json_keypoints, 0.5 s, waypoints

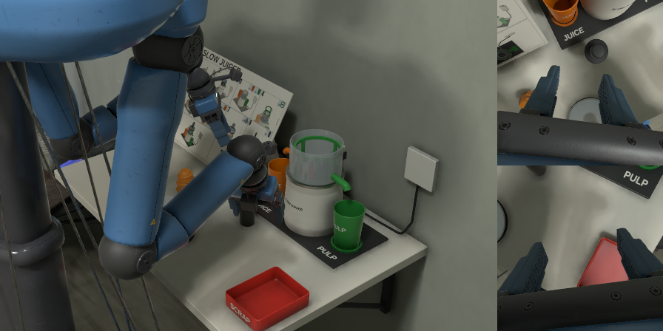R 359 -178 184, 39 17 -91, 39 -92 0, 88. L 500 47 240, 25 -27 -93, -74 -67 0, 50. Base. Camera -670 -1006 1108, 66 55 -52, 64 -77 0
{"right": {"points": [312.6, -197.8, 293.0, 338.1, -128.0, 184.4, 380.4, -227.3, 184.1]}, "left": {"points": [470.1, 80.0, 350.9, 474.1, 23.4, 239.5, 526.1, 70.5, 239.5]}, "base": [0.0, 0.0, 0.000]}

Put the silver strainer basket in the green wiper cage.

{"right": {"points": [312.5, -197.8, 292.9, 338.1, -128.1, 184.3, 380.3, -227.4, 184.1]}, "left": {"points": [409.4, 155.8, 313.2, 431.5, 105.2, 201.0, 463.6, 167.6, 201.1]}, "base": [-0.2, 0.2, 0.001]}
